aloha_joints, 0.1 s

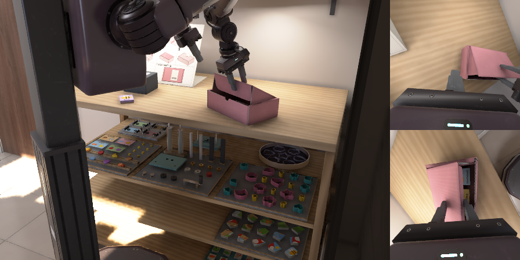R joints 118 11 -123 99 -57 1 85, 538 -20 123, 37 1 -93, -93 -4 -37, 40. L joints 95 64 -86 121 -71 -9 -29, 510 194 179, 44 -21 -87, 3 -97 25, 0. Torso joints 733. Base. Camera -309 -1004 506, 51 76 -40, 83 -55 0
[1.658, 1.117, -1.505, 2.104, -1.235, -0.161, -0.512, 0.00, 2.061, 0.192, -2.141, 1.734, -0.997, 0.022, 1.483, 0.36, 0.733, 0.000, 0.000, 0.000]

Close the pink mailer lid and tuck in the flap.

[1.662, 1.119, -1.500, 2.091, -1.239, -0.137, -0.518, 0.01, 2.053, 0.183, -2.178, 1.819, -0.960, -0.143, 1.557, 0.36, 0.733, 0.000, 0.000, 0.000]
